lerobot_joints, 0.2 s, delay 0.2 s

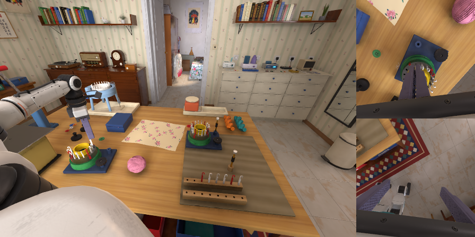R joints 129 46 -100 93 -62 107 -132, 432 -250 384, 0 0 -100, 0 -100 0, 128. L joints 102 107 -97 69 85 -94 -47, 207 741 145, 0 0 -100, -17 -99 0, 3. Torso joints 381. Base. Head 46 32. Camera 133 64 572, 59 61 -52, 72 -70 0
{"right_j1.pos": 129.1, "right_j2.pos": 46.2, "right_j3.pos": -100.3, "right_j4.pos": 92.7, "right_j5.pos": -61.9, "right_j6.pos": 106.7, "right_j7.pos": -131.8, "right_grip.pos": 100, "left_j1.pos": 102.0, "left_j2.pos": 106.7, "left_j3.pos": -96.7, "left_j4.pos": 69.3, "left_j5.pos": 85.0, "left_j6.pos": -93.6, "left_j7.pos": -47.0, "left_grip.pos": 2, "t1.pos": 380.7, "forward.pos": 0.0, "left.pos": 0.0, "turn_left.pos": 0.0, "pan.pos": 45.7, "tilt.pos": 31.6}

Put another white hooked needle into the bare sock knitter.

{"right_j1.pos": 129.1, "right_j2.pos": 46.2, "right_j3.pos": -100.4, "right_j4.pos": 92.7, "right_j5.pos": -61.9, "right_j6.pos": 106.7, "right_j7.pos": -131.7, "right_grip.pos": 100, "left_j1.pos": 101.8, "left_j2.pos": 106.8, "left_j3.pos": -98.0, "left_j4.pos": 69.5, "left_j5.pos": 85.7, "left_j6.pos": -91.9, "left_j7.pos": -46.8, "left_grip.pos": 0, "t1.pos": 380.7, "forward.pos": 0.0, "left.pos": 0.0, "turn_left.pos": 0.0, "pan.pos": 45.6, "tilt.pos": 31.7}
